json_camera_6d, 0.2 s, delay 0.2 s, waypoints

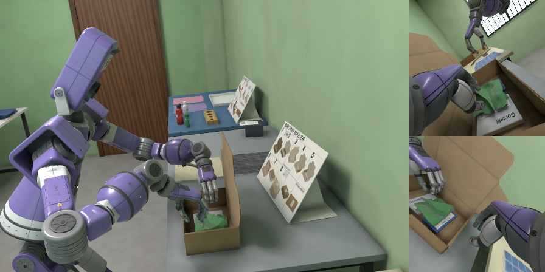R -35 258 1158, 17 92 35, 95 -25 20, 24, tips 15 27 124, 21 67 126, 4 66 125, -12 67 122. L 14 248 1398, 16 98 -9, -12 11 99, 26, tips 15 -26 124, 21 -68 125, 4 -67 125, -13 -68 122. Base. Camera 779, -9 -94 -33
{"right": {"position": [-0.035, 0.258, 1.158], "rotation": [-0.272, -0.295, 0.916, 0.946, -0.255, 0.199], "gripper": 0.024, "thumb": [0.015, 0.027, 0.124], "index": [0.021, 0.067, 0.126], "middle": [0.004, 0.066, 0.125], "ring": [-0.012, 0.067, 0.122]}, "left": {"position": [0.014, 0.248, 1.398], "rotation": [-0.981, 0.144, -0.131, -0.117, 0.107, 0.987], "gripper": 0.026, "thumb": [0.015, -0.026, 0.124], "index": [0.021, -0.068, 0.125], "middle": [0.004, -0.067, 0.125], "ring": [-0.013, -0.068, 0.122]}, "base": [0.000, 0.000, 0.000]}

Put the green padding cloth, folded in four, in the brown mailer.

{"right": {"position": [-0.035, 0.258, 1.158], "rotation": [-0.271, -0.297, 0.916, 0.947, -0.254, 0.198], "gripper": 0.024, "thumb": [0.015, 0.027, 0.124], "index": [0.021, 0.066, 0.126], "middle": [0.004, 0.067, 0.125], "ring": [-0.012, 0.067, 0.122]}, "left": {"position": [0.014, 0.249, 1.401], "rotation": [-0.981, 0.143, -0.132, -0.117, 0.110, 0.987], "gripper": 0.026, "thumb": [0.015, -0.027, 0.124], "index": [0.021, -0.067, 0.125], "middle": [0.004, -0.066, 0.125], "ring": [-0.012, -0.068, 0.122]}, "base": [0.000, 0.000, 0.000]}
